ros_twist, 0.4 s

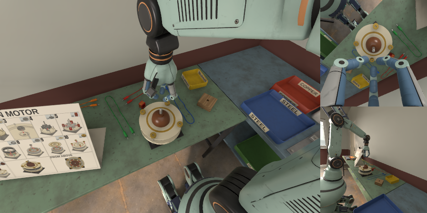R 320 49 258, 0 0 -100, 94 34 0, 19, tips 0 -22 144, 13 8 142, -13 8 142. Base. Head -25 55. Camera 46 179 623, 52 -24 -82, -42 -91 0

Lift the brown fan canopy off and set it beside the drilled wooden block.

twist: {linear: {x: 0.000, y: 0.000, z: 0.000}, angular: {x: 0.00, y: 0.00, z: 0.00}}
gripper: {position: 0.042}
thumb: {thumb_x: 0.000, thumb_y: 0.000, thumb_z: 0.000}
index: {index_x: 0.000, index_y: 0.000, index_z: 0.000}
middle: {middle_x: 0.000, middle_y: 0.000, middle_z: 0.000}
cmd_vel: {linear: {x: 0.000, y: 0.000}, angular: {z: 0.000}}
head: {pan: 0.00, tilt: 0.00}
